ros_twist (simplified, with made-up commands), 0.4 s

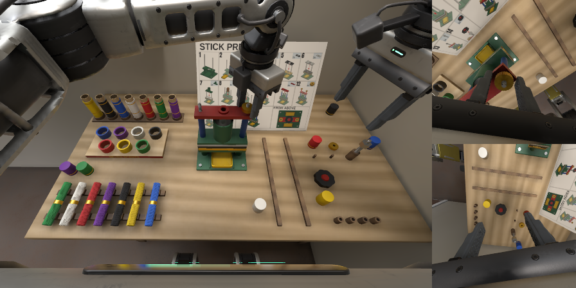R 351 -260 310, 0 0 -100, 94 34 0, 70. L 440 -79 227, 0 0 -100, -82 -57 0, 41. Base. Head 0 55. Camera 112 0 536, 57 0 -82, 0 -100 0

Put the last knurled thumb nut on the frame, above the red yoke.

right_twist: {linear: {x: 0.006, y: -0.010, z: 0.003}, angular: {x: 0.00, y: 0.00, z: -0.04}}
right_gripper: {position: 0.070}
left_twist: {linear: {x: 0.000, y: 0.002, z: 0.027}, angular: {x: 0.00, y: 0.00, z: 0.07}}
left_gripper: {position: 0.041}
cmd_vel: {linear: {x: 0.000, y: 0.000}, angular: {z: 0.000}}
head: {pan: 0.00, tilt: 0.00}
